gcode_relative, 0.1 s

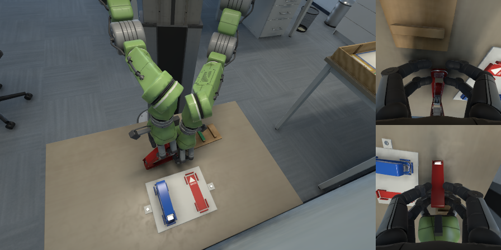R 469 -86 98, 1 -2 -100, -94 -35 0, 20, tips 18 -20 145, 18 16 144, -18 20 146, -18 -22 146. L 449 -31 5, 8 -22 -97, 93 36 0, 23, tips 18 20 130, 18 -19 131, -18 -19 130, -18 19 130. Base. Camera 782 -106 669, -56 17 -81, 15 98 11

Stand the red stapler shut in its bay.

T1 G91 G1 X0.3 Y0.0 Z-0.9 A0.4 B0.2 C0.0 S38.2
T2 G91 G1 X0.0 Y0.0 Z0.0 A0.0 B0.0 C0.0 S23.2
